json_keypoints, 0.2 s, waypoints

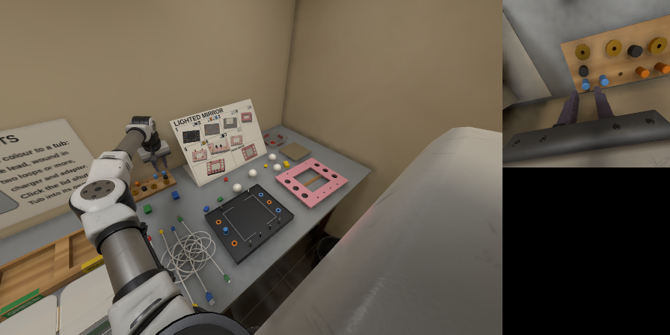R 964 -99 64, 16 0 -99, -2 100 0, 29. Base. Head -38 40. Camera 237 -52 574, 60 -47 -65, -62 -79 0
{"arm": {"points": [944.9, -99.1, 182.8, 964.9, -123.0, 64.4, 964.0, -74.3, 64.4]}, "base": [0.0, 0.0, 0.000], "head": [-0.665, 0.706]}

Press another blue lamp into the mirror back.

{"arm": {"points": [944.8, -99.3, 179.3, 964.9, -123.1, 60.9, 964.0, -74.4, 61.0]}}
